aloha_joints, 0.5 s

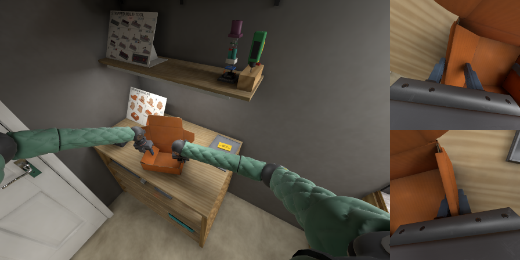R joints 43 23 -69 90 32 -84 78, 770 -30 21, 25 -8 -96, -31 -95 0, 16. L joints 79 37 -112 86 82 -51 34, 833 195 71, 9 -15 -98, -31 -94 11, 43. Torso joints 945. Base. Camera 148 -11 852, 74 -12 -66, -16 -99 0
[1.371, 0.653, -1.952, 1.497, 1.439, -0.884, 0.595, 0.39, 0.747, 0.410, -1.204, 1.567, 0.564, -1.472, 1.357, 0.14, 0.945, 0.000, 0.000, 0.000]

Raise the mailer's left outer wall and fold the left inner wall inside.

[1.379, 0.619, -2.007, 1.495, 1.288, -0.851, 0.719, 0.33, 0.738, 0.414, -1.217, 1.564, 0.534, -1.450, 1.363, 0.14, 0.945, 0.000, 0.000, 0.000]
